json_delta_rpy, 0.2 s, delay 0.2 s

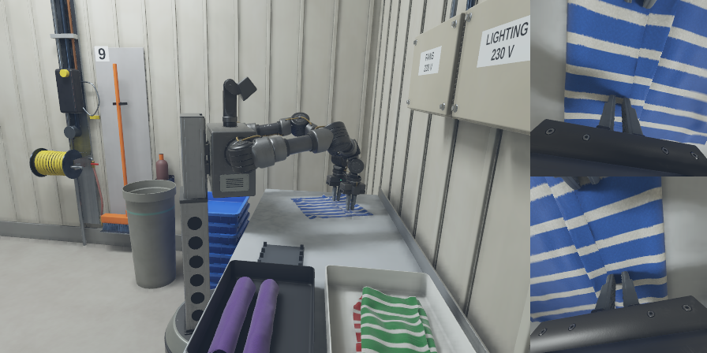R 609 -82 15, -5 0 -100, 100 0 -5, 13. L 600 59 15, -6 0 -100, -100 0 6, 13. Base. Camera -124 -1482 558, 21 94 -25, 98 -22 1

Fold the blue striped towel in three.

{"right": {"position": {"x": -1.1, "y": -0.2, "z": 0.2}, "grip": 0.40}, "left": {"position": {"x": -0.8, "y": 0.1, "z": -0.1}, "rotation": {"roll": 0.0, "pitch": -0.1, "yaw": 0.0}, "grip": 0.40}}
